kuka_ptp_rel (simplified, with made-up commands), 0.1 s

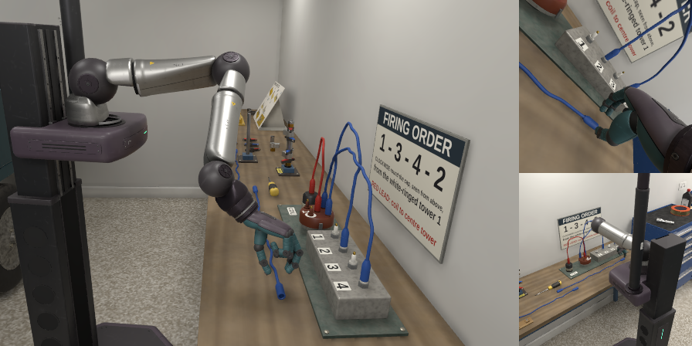R joints -11 84 -56 101 -34 -59 46, 552 -247 862, 15 -27 -95, 98 14 12, 30, tips 15 24 125, 24 69 126, 6 70 125, -10 40 66, -22 39 59. Torso joints 797. Base. Camera 525 -989 1329, -3 95 -32, 100 5 5

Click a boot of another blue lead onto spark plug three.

PTP_REL {A1 0.23, A2 0.85, A3 0.48, A4 -0.75, A5 0.78, A6 0.25, A7 -0.26}
GRIP(29.6)
